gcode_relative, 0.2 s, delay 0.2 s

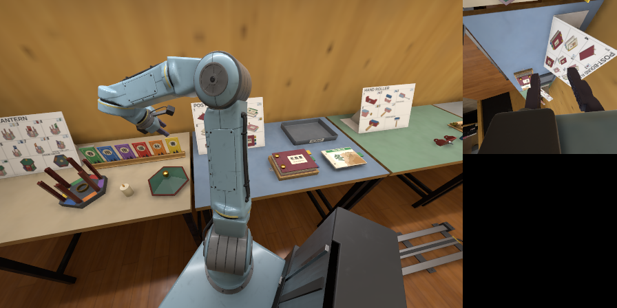R 460 -184 311, -8 -51 -85, 82 -52 24, 40. Camera -18 114 680, 37 -62 -69, -86 -52 0

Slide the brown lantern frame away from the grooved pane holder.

G91 G1 X31.8 Y31.9 Z-22.2 A4.8 B-3.5 C-3.3 S40.0
